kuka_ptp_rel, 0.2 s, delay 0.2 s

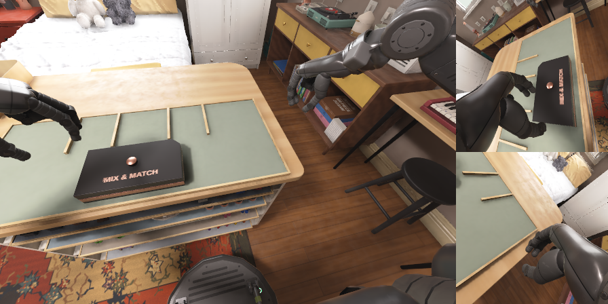R joints 109 74 -76 116 91 -74 19, 468 -289 143, 0 0 -100, 90 43 0, 22, tips 15 28 124, 23 65 126, 6 64 126, -10 40 66, -22 39 59. L joints 116 73 -78 116 116 -76 -13, 408 240 173, 0 0 -100, -49 87 0, 61, tips 15 -9 124, 24 -84 125, 7 -85 125, -10 -41 66, -22 -39 59. Torso joints 182. Base. Camera 153 -18 415, 58 -16 -80, -22 -98 4

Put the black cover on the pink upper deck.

END
